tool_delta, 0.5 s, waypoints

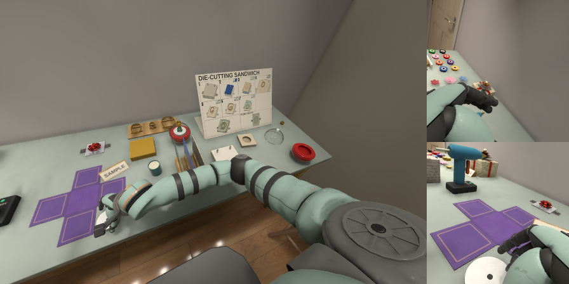R -289 497 124, -37 85 -38, -72 0 69, 49, tips 13 -3 104, 13 82 105, 5 37 63. L -381 75 64, 12 44 89, 98 -20 -3, 81, tips 13 10 103, 18 -89 104, 3 -89 105. Base. Head -24 38. Camera 527, 5 73 68, 100 -7 0

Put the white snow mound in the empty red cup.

R496500507500500500495t500506500i500494500m500500499 L500501500500500500500 B500500500
